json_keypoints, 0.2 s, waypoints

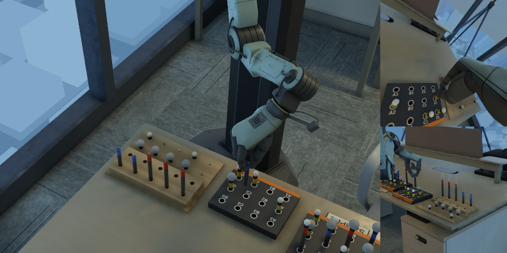R 399 435 154, 7 -3 -100, 95 -30 8, 0, tips 19 42 149, 22 67 150, 8 53 77, -14 50 68. Camera 1146 1079 1204, -47 -56 -68, -76 64 0
{"arm": {"points": [390.5, 438.6, 273.4, 389.3, 437.6, 153.0, 408.3, 431.7, 154.5], "thumb": [19.0, 41.8, 148.6], "index": [21.7, 67.2, 150.3], "middle": [8.1, 52.9, 76.8], "ring": [-13.6, 50.4, 68.0]}}

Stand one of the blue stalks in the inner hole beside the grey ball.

{"arm": {"points": [387.7, 440.6, 242.6, 386.0, 440.6, 122.2, 405.2, 435.3, 123.6], "thumb": [20.3, 51.7, 145.8], "index": [23.2, 57.6, 147.3], "middle": [8.1, 52.9, 76.6], "ring": [-13.6, 52.2, 67.3]}}
